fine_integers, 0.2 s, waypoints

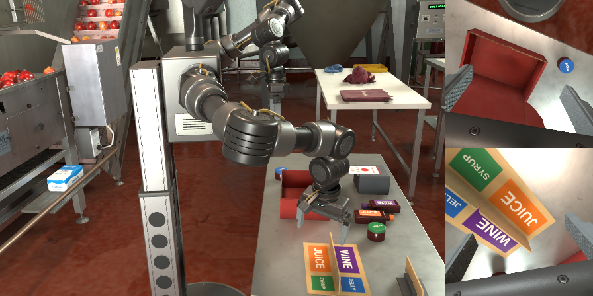R 388 -445 114, -1 21 -98, -81 57 13, 110. L 316 -28 323, 0 0 -100, 0 100 0, 110. Base. Camera 148 -1401 705, -1 94 -34, 100 0 -4
38819,-44505,11354,-13932,27006,2924,11000,31560,-2780,32299,12,-31415,-18,11000,0,0,0

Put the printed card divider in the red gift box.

40355,-44607,10942,-16769,26067,1687,11000,31544,-2777,32341,17,-31413,-13,11000,-2,0,-3
